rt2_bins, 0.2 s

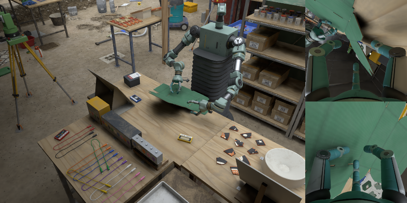R 494 -63 811, 60 37 -71, 77 -1 64, 42, tips 0 -27 145, 26 15 147, -26 15 147. L 613 198 863, 9 -91 -41, 47 40 -78, 82, tips 0 49 147, 42 -24 147, -42 -24 147. Base. Camera 1852 1063 2030, -55 -58 -60, -70 71 -4

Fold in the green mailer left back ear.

0 128 128 128 128 128 128 132 128 128 128 128 128 128 128 128 128 118 125 118 140 115 109 107 128 128 128 128 128 128 128 128 128 128 128 128
